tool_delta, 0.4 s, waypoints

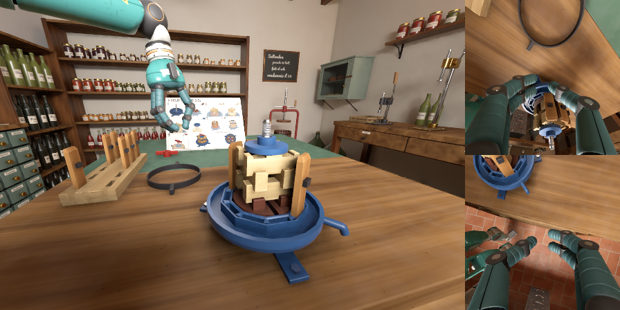R 334 38 122, -23 92 33, 86 3 51, 17, tips 0 -18 146, 12 17 147, -12 17 147. L -135 54 435, 21 97 -9, 67 -8 74, 17, tips 0 18 146, 12 -17 147, -12 -17 147. Base. Head 24 17. Camera 242, 0 30 96, 100 0 0

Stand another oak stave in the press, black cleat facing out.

R500500500500500500501t500501500i500500500m500500500 L578476486482507404499t500499500i500500500m500500500 B500500500 E499500
